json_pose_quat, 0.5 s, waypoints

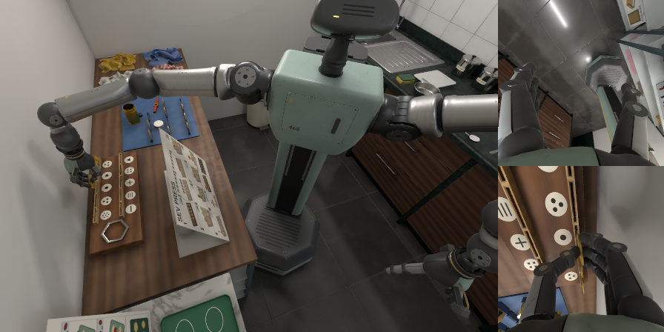R 406 -770 894, 8 -10 -99, 60 -79 13, 0, tips 0 -9 145, 23 6 148, 0 7 146, -23 7 147. L 435 372 1035, 0 0 -100, 0 -100 0, 126, tips 0 76 145, 23 -74 147, 0 -74 147, -23 -74 147. Base. Camera 730 -34 1706, -59 -16 -79, -32 95 4
{"right": {"position": [0.406, -0.770, 0.894], "rotation": [0.061, 0.947, 0.316, 0.021], "gripper": 0.000, "thumb": [0.000, -0.009, 0.145], "index": [0.023, 0.006, 0.148], "middle": [0.000, 0.007, 0.146], "ring": [-0.023, 0.007, 0.147]}, "left": {"position": [0.435, 0.372, 1.035], "rotation": [0.000, -1.000, 0.000, 0.001], "gripper": 0.126, "thumb": [0.000, 0.076, 0.145], "index": [0.023, -0.074, 0.147], "middle": [0.000, -0.074, 0.147], "ring": [-0.023, -0.074, 0.147]}, "base": [0.000, 0.000, 0.000]}

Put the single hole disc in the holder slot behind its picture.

{"right": {"position": [0.405, -0.769, 0.886], "rotation": [0.069, 0.950, 0.303, 0.023], "thumb": [0.000, 0.003, 0.139], "index": [0.023, -0.002, 0.145], "middle": [0.000, 0.003, 0.144], "ring": [-0.023, 0.000, 0.144]}}
